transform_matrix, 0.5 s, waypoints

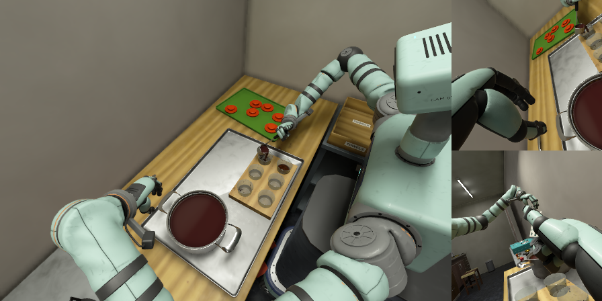R 338 -100 187, -63 75 -19, 65 64 40, 0, tips 54 80 67, 19 38 47, 4 38 45. L 521 357 308, 11 -14 -98, -37 91 -17, 27, tips 12 -19 105, 17 -58 105, 4 -59 105. Base. Camera 238 466 772, 36 -54 -76, -84 -54 -2
right matrix: -0.421 0.653 -0.630 0.338 -0.129 0.644 0.754 -0.100 0.898 0.398 -0.187 0.187; gripper: 0.000; thumb: 0.054 0.080 0.067; index: 0.019 0.038 0.047; middle: 0.004 0.038 0.045
left matrix: -0.922 -0.374 0.105 0.521 -0.386 0.911 -0.144 0.357 -0.042 -0.173 -0.984 0.308; gripper: 0.027; thumb: 0.012 -0.019 0.105; index: 0.017 -0.058 0.105; middle: 0.004 -0.059 0.105
base: 0.000 0.000 0.000

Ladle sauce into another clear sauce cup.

right matrix: -0.719 0.470 -0.513 0.310 -0.084 0.673 0.735 -0.094 0.690 0.571 -0.444 0.147; index: 0.020 0.041 0.048; middle: 0.004 0.039 0.044
left matrix: -0.921 -0.375 0.106 0.521 -0.387 0.910 -0.147 0.358 -0.041 -0.176 -0.984 0.308; gripper: 0.026; thumb: 0.012 -0.020 0.105
base: 0.001 0.000 0.000
